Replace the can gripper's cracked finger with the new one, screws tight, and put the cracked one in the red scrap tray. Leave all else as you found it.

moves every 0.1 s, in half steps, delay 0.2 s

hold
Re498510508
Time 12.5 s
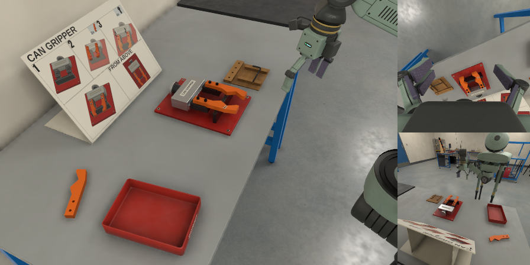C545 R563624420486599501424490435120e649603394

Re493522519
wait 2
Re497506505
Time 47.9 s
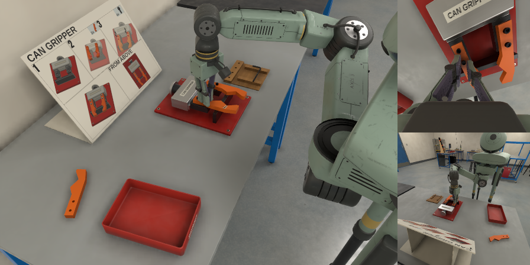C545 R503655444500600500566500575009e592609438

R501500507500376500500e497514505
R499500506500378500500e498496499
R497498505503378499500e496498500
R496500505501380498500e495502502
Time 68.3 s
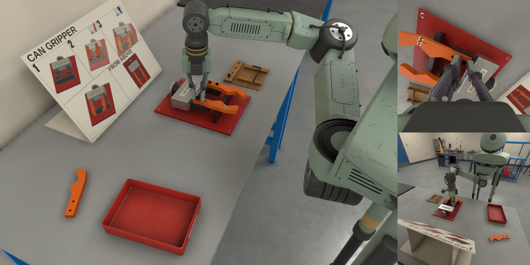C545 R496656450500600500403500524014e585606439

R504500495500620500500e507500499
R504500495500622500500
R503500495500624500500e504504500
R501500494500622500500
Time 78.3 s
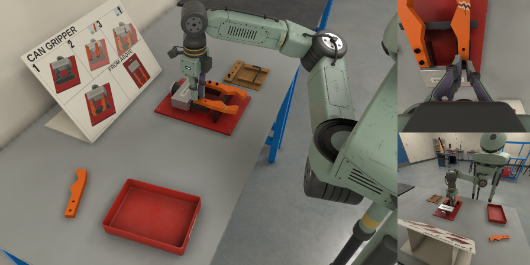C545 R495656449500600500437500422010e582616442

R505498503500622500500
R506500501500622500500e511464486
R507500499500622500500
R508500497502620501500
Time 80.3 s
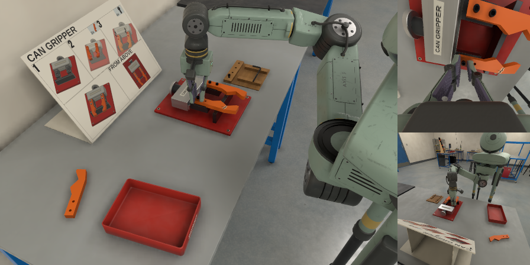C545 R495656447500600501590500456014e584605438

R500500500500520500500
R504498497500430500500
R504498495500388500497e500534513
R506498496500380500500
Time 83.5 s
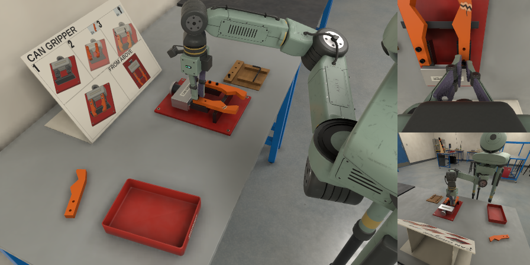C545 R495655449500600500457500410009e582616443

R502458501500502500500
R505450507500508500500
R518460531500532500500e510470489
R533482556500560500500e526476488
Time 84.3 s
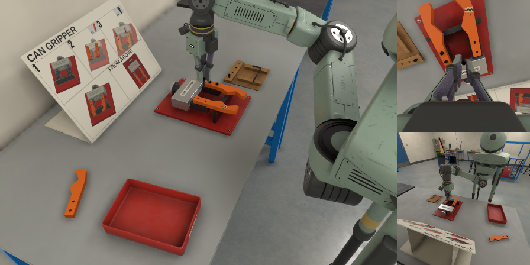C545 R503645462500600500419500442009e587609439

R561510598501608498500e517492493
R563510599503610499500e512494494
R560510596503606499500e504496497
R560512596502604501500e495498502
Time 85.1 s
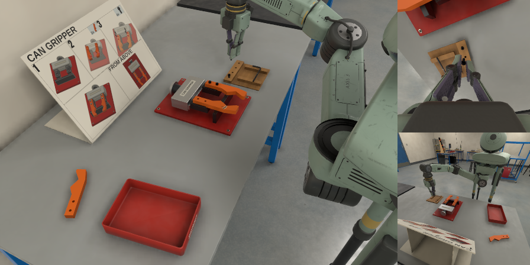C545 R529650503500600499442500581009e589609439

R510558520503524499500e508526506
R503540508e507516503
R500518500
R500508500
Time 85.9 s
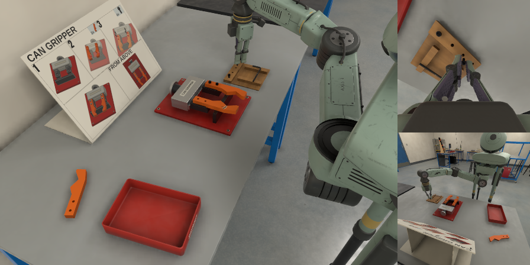C545 R534663511500600500469500595009e590614441

R494506495499500502500
R492508494
R495508497
R498508499
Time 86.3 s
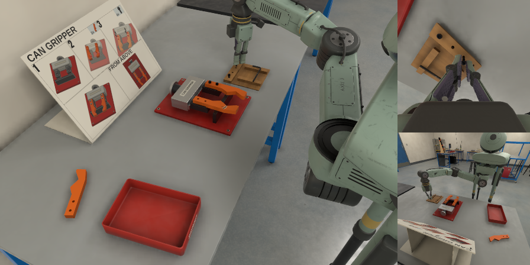C545 R533664510500600500469500595009e590615441

R500512500
R500512500
R500512500
R500510500
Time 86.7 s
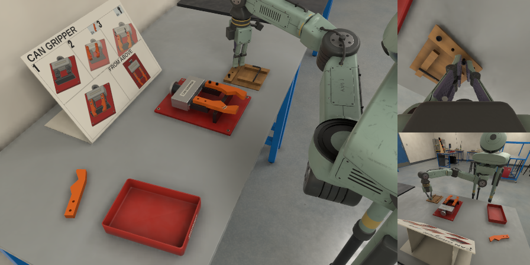C545 R533666510500600500469500595009e590616441

R500508500
hold
hold
hold
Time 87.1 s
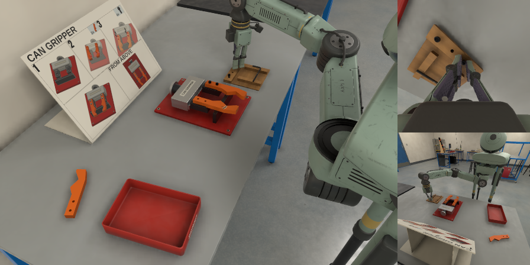C545 R533668510500600500469500595009e591617441

R500500500500500500509
hold
hold
hold
R500494500
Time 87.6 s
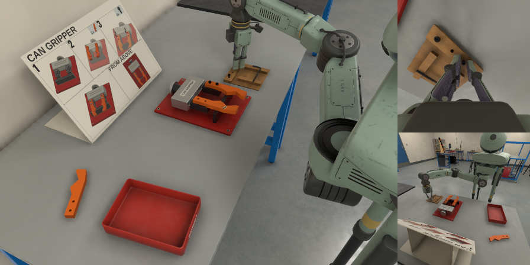C545 R533668510500600500469500595018e591617441

R500484500
R500466500
R500444500e487470494
R497428492502492501503e491462491
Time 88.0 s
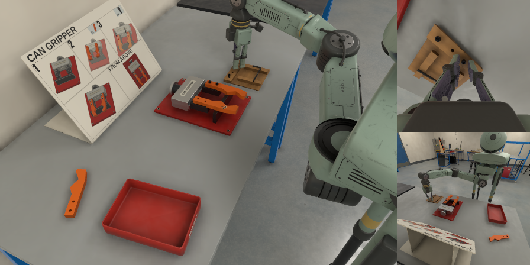C545 R533666510500600500469500595018e590616441

R486428473503472504500e510468485
R478442454505452507505e527476486
R474470443506440510500e540486486
R471488440506436510500
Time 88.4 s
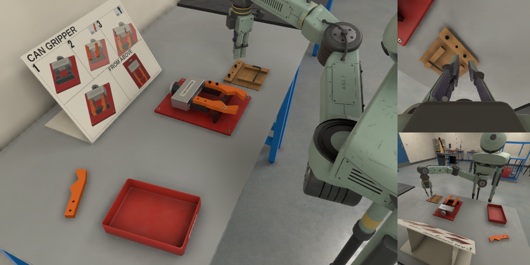C545 R531651506498600502456498590022e592609438

R470498439509434509503
R470500439512434508505
R470500437512432508500e536512491
R470498437513434506503e531512491
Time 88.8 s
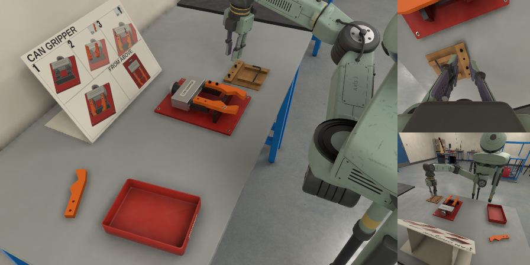C545 R525649493490599506420488560028e601610436

R470498437513436506500e528516493
R470498439514436507503e524518496
R471500440517436506500e521520497
R470500437518436504503e517518497
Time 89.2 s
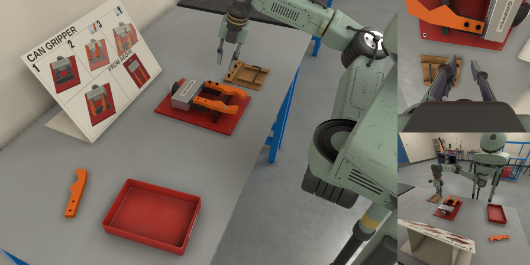C545 R518648480482598509403481513032e607613434

R470500437519436502500e514520498
R471498441521438503500e511520501
R470498439521438503500e508520502
R470498437523438502505e505520503
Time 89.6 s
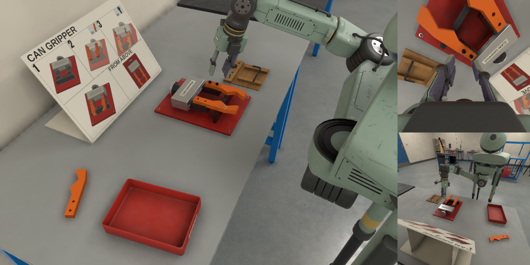C545 R512648467474596513409480465037e610617433

R470498437526438501500e503520504
R472498442524442501504e498512504
R474498448522446500500
R480502459518460500500
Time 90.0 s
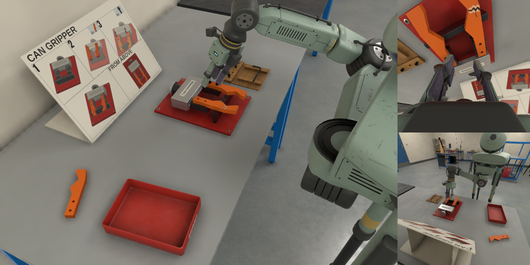C545 R505647452465592517439492421044e611620434

R486510473511474501500
R494512486504486500500
R498508495
R500502500500500500500
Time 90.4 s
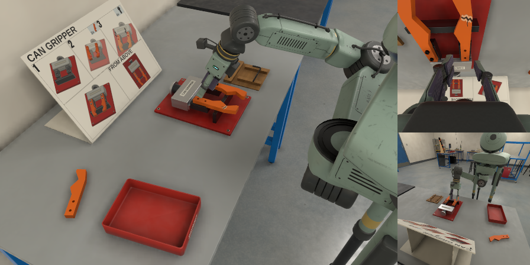C545 R502649446462591518457500410044e610623435

R500500500
hold
R500504500
R499512502500502500500
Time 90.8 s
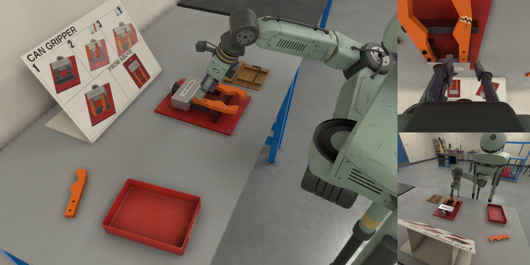C545 R501649445462591518458500409044e610623435

R499520502500504500497
R499526502e503506499
R499528502500502500495e505506498
R500524500
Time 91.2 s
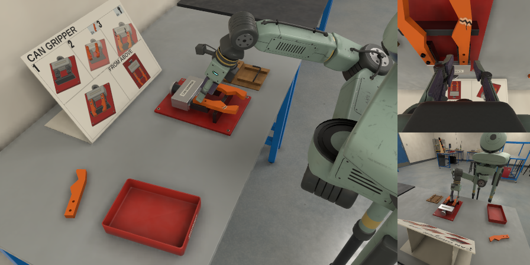C545 R501653446462591519456500410041e611624435

R500516500
R500508500
hold
R500500500500500500473
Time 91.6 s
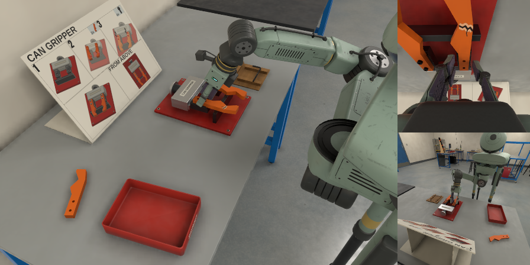C545 R501657446462591519456500410038e611626435

hold
hold
hold
hold
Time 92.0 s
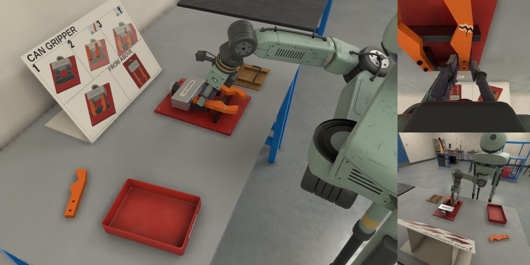C545 R501657446462591519456500410022e611626435

hold
hold
hold
hold
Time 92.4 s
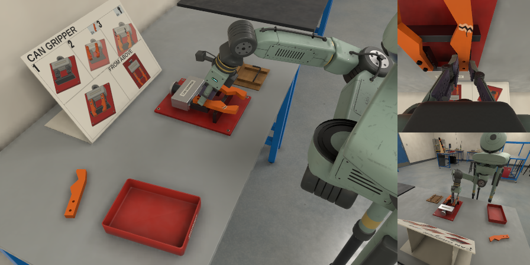C545 R501657446462591519456500410021e611626435

hold
R500488500
R499474497
R494460486
R486456469500498500500
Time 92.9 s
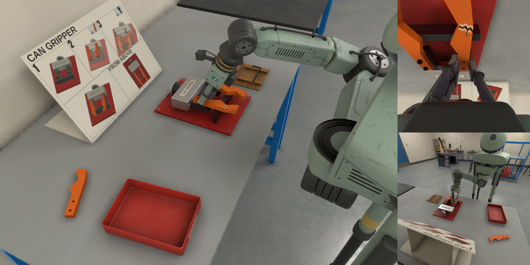C545 R501654446462591519456500410021e611625435

R473470436e471462506
R458488407500496500500e457460510
R452500392500494500500e443460512
R451502390500494500500e433462514
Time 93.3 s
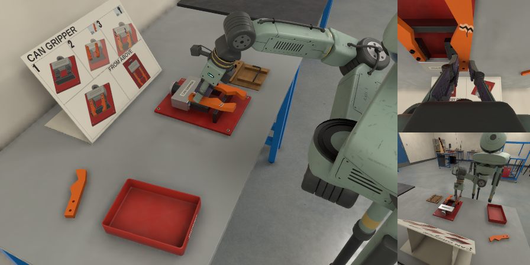C545 R496648433462591519457500410021e605617436

R451502390498494499500e428456512
R451502390497494501500e419456507
R453502391497494501500e407470509
R453502391499494502500e387492512
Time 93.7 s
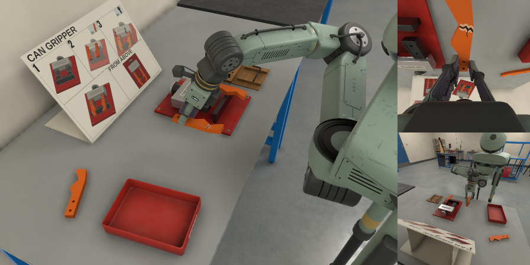C545 R484648407461591517461500408021e589608439

R452502392500494500500e377496507
R452500392500494500500e370498497
R451500390500494500500e359508490
R453502391499494502500e363506476
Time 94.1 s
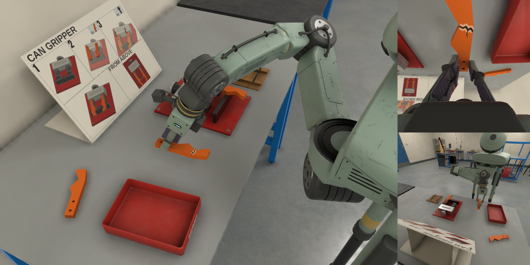C545 R475649387461591515464500407021e563606440

R452502392499494502500e372496463
R455504396500494500500e376502454
R459516409
R468532427499496502500
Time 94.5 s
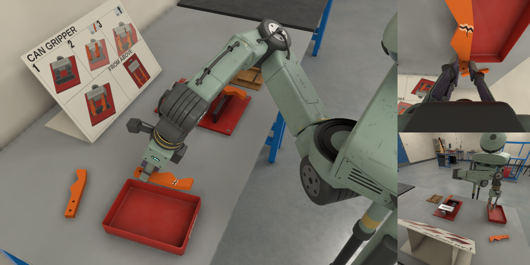C545 R464649364460591514468500405021e534606432

R481534457
R494530486
R500518500
hold
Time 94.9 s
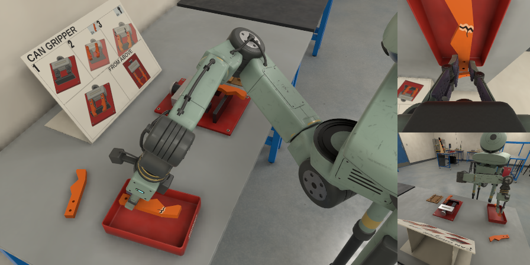C545 R460656353459590513470500405021e523607427

R502500501
hold
R500502500
R500510500499500497500
R502520501
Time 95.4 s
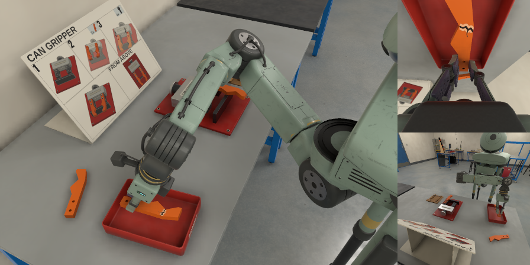C545 R460657353459590513470500405021e523608427

R503534504
R503544504500498500500
R504536502
R502526501
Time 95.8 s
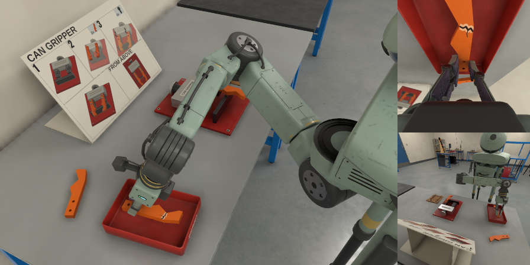C545 R460663354460591512470500404021e522611428

R502518501e502500501
R500514500
hold
R500502500
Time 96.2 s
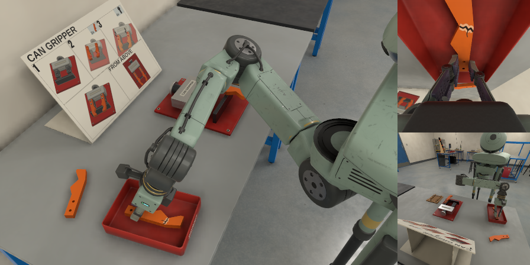C545 R460668354460591512471500404021e523612429

hold
hold
R500500500500500500512
hold
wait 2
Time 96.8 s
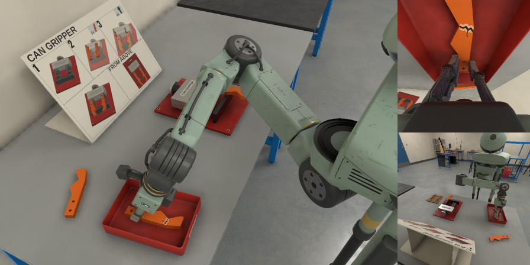C545 R460668354460591512471500404027e523613429

hold
hold
R500492500
R500480500
R500458500500500500507
